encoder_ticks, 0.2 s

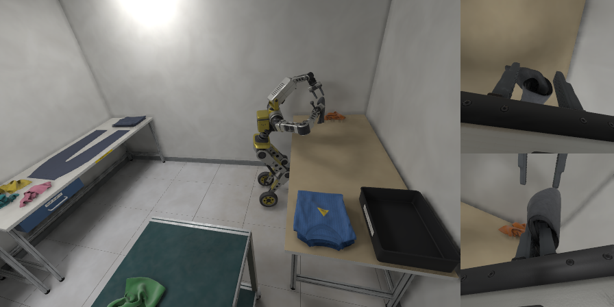R joints 113 58 -102 121 33 0 22, 459 -31 1119, 46 89 0, 58 -30 76, 8. L joints 136 29 -96 85 -67 83 122, 478 70 1169, 45 -23 -86, 77 -39 51, 55. Torso joints 299. Base. Camera -172 -1970 1913, -11 84 -54, 99 5 -13
3332,2703,883,3430,2422,2051,2293,8,3590,2373,959,3018,1283,2992,3440,55,299,0,0,2048

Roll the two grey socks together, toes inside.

3336,2703,880,3430,2422,2051,2293,6,3590,2373,959,3018,1283,2992,3440,55,299,0,0,2048
